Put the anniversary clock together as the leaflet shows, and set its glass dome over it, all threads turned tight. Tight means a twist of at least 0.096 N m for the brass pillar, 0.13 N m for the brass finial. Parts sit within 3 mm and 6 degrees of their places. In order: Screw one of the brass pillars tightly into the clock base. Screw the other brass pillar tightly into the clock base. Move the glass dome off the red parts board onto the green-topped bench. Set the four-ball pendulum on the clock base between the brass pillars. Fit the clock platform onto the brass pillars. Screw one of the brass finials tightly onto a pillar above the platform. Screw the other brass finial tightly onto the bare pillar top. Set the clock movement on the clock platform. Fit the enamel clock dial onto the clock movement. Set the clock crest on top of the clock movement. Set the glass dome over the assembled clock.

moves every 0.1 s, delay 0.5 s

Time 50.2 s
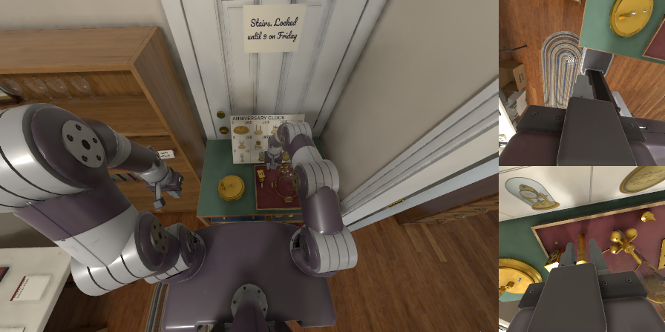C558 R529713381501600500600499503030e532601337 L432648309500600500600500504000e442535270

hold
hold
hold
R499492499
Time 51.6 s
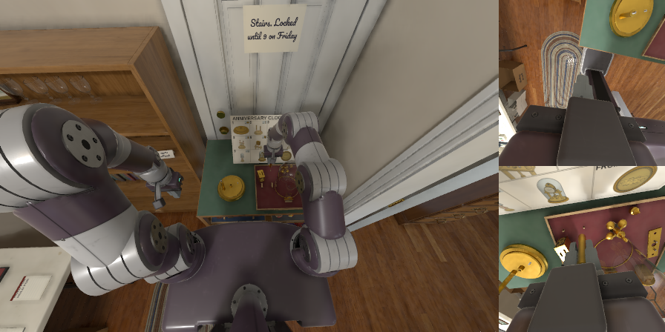C558 R527696379500600501600500508017e531587334 L432648310500600500600500504000e442535271

R476499486500463500500
R475500486500463500500
R475500486500463500500
R475500487500462500500
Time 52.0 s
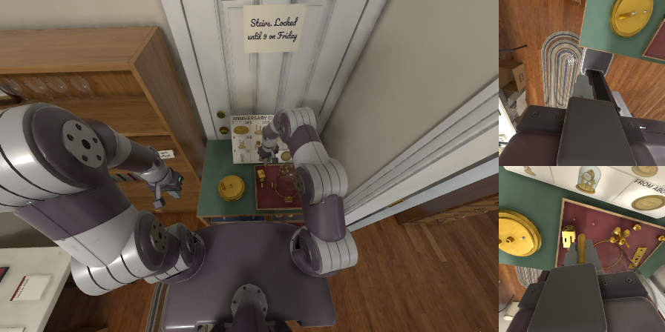C558 R519691375500600500582500557017e526581330 L432648310500600500600500504000e442535270

R474499487500462500500
R474500486499463500500
R475500486499463500500
R475500486500463500500
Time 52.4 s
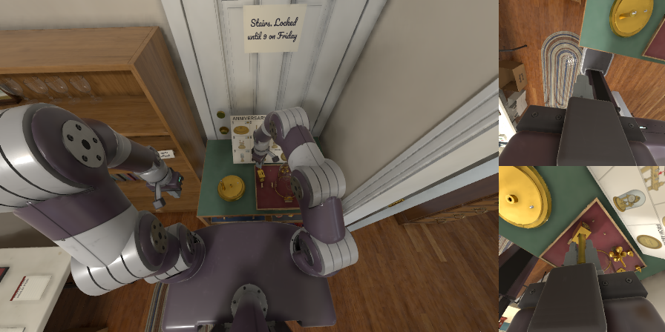C558 R510691370500600500546500589017e522579328 L432648310500600500600500504000e442535271

R475500486500463500500
R475500486500463500500
R475500486500462500500
R475501487500463500500
